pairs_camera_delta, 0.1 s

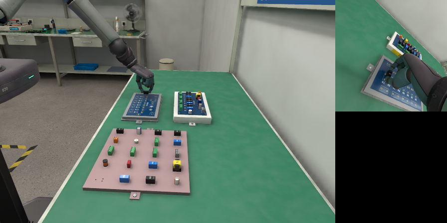R -104 -102 1056, -1 89 45, 100 3 -5, 10, tips 15 30 124, 15 64 125, 7 45 63, -10 42 56, -22 42 51. Base. Camera 422, 2 -89 -45

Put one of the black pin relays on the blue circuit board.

position x=+0 y=+3 z=+0 rotation rx=+0.1 ry=+0.0 rz=+0.0 grip=-10 thumb thumb_x=+0 thumb_y=+10 thumb_z=-2 index index_x=+1 index_y=-10 index_z=-3 middle middle_x=+0 middle_y=+0 middle_z=+0 ring ring_x=+0 ring_y=-1 ring_z=+1 little little_x=+0 little_y=+0 little_z=+0 | base forward=+0 left=+0 turn_left=+0.0
